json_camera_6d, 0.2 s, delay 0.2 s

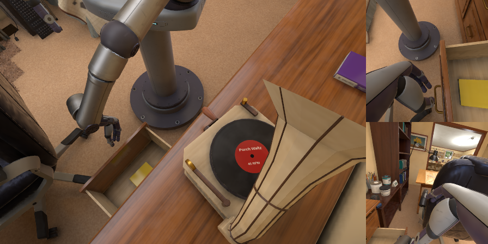R -342 -190 449, 15 80 58, -83 42 -36, 106, tips 16 -12 136, 28 115 137, 5 116 138, -18 116 134. L -298 81 899, 3 87 50, -17 50 -85, 20, tips 16 -32 137, 24 -69 138, 5 -68 138, -13 -66 134. Camera 1320, -5 -42 -91
{"right": {"position": [-0.342, -0.190, 0.449], "rotation": [0.533, 0.431, -0.728, -0.832, 0.424, -0.358], "gripper": 0.106, "thumb": [0.016, -0.012, 0.136], "index": [0.028, 0.115, 0.137], "middle": [0.005, 0.116, 0.138], "ring": [-0.018, 0.116, 0.134]}, "left": {"position": [-0.298, 0.081, 0.899], "rotation": [0.985, 0.059, -0.164, -0.172, 0.497, -0.851], "gripper": 0.020, "thumb": [0.016, -0.032, 0.137], "index": [0.024, -0.069, 0.138], "middle": [0.005, -0.068, 0.138], "ring": [-0.013, -0.066, 0.134]}}

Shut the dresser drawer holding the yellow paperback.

{"right": {"position": [-0.342, -0.190, 0.449], "rotation": [0.533, 0.430, -0.729, -0.832, 0.425, -0.357], "gripper": 0.106, "thumb": [0.016, -0.012, 0.136], "index": [0.028, 0.115, 0.137], "middle": [0.005, 0.116, 0.138], "ring": [-0.018, 0.116, 0.134]}, "left": {"position": [-0.280, 0.060, 0.946], "rotation": [0.920, -0.166, -0.354, -0.285, 0.335, -0.898], "gripper": 0.008, "thumb": [0.017, -0.038, 0.137], "index": [0.024, -0.063, 0.138], "middle": [0.005, -0.060, 0.138], "ring": [-0.013, -0.058, 0.134]}}
